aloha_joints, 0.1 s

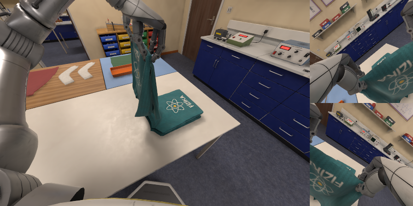R joints 143 25 -106 77 -59 104 -53, 492 62 1238, 0 -1 -100, 43 -90 0, 2, tips 16 35 135, 25 52 135, 6 55 136, -12 53 132. L joints 91 56 -47 87 107 -83 -8, 683 153 1238, 0 0 -100, -43 90 0, 3, tips 16 -34 135, 25 -52 135, 7 -54 137, -11 -52 132. Torso joints 680. Base. Head 6 46. Camera 136 10 1379, 69 7 -72, 10 -100 0
[1.588, 0.982, -0.825, 1.522, 1.859, -1.447, -0.133, 0.03, 0.016, -0.034, 0.135, 0.025, -0.052, 0.135, 0.007, -0.054, 0.137, -0.011, -0.052, 0.132, 2.499, 0.437, -1.857, 1.346, -1.036, 1.823, -0.923, 0.02, 0.016, 0.035, 0.135, 0.025, 0.052, 0.135, 0.006, 0.055, 0.136, -0.012, 0.053, 0.132, 0.680, 0.000, 0.000, 0.000, 0.098, 0.800]

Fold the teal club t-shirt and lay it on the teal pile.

[1.588, 0.982, -0.825, 1.522, 1.860, -1.447, -0.133, 0.00, 0.023, -0.084, 0.109, 0.017, -0.027, 0.121, 0.004, -0.037, 0.127, -0.011, -0.051, 0.132, 2.499, 0.437, -1.856, 1.346, -1.036, 1.822, -0.923, 0.00, 0.023, 0.084, 0.110, 0.017, 0.026, 0.121, 0.005, 0.039, 0.127, -0.011, 0.051, 0.132, 0.680, 0.000, 0.000, 0.000, 0.098, 0.800]
